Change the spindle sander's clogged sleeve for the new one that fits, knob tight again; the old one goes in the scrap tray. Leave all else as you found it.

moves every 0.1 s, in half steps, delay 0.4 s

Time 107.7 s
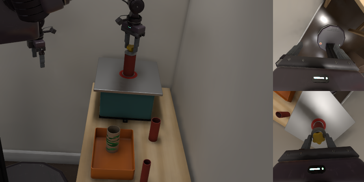C533 R509652570500600500421500562047e489551503 L393688584500600500555500417110e326625525

R498500498500388500500e498502502
R498498496500392500483e496498504
R498498496500422500500
R500498498500458500500
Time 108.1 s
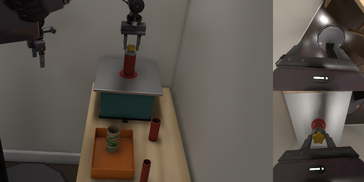C533 R509652570500600500402500480047e489551503 L393688584500600500555500416110e326625525

R500498498500484500500
hold
hold
hold
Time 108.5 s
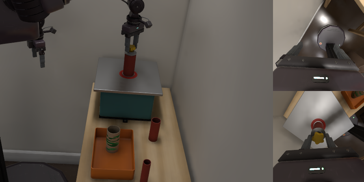C533 R508652570500600500444500417047e488550503 L394688584500600500555500417110e326625525

hold
R498498498500500500490
R498498498500508500500
R498498498500548500500
R498498498500590500500
R498498498500610500500
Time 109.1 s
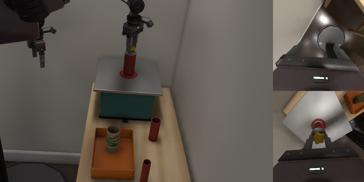C533 R509652570500600500448500415038e488550503 L394688584500600500555500416110e325625525

R498498498502614500500
R498498498500614500500
R498498498500614500500
R498498498500614500500e504520500
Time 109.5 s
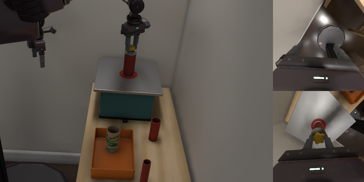C533 R509652570500600500415500447037e490554502 L394688584500600500555500416110e326625525

R500498498500612500500e500508502
R500498498500612498500e498500502
R500498498500614498500e498500502
R500498498500614498500e498504504
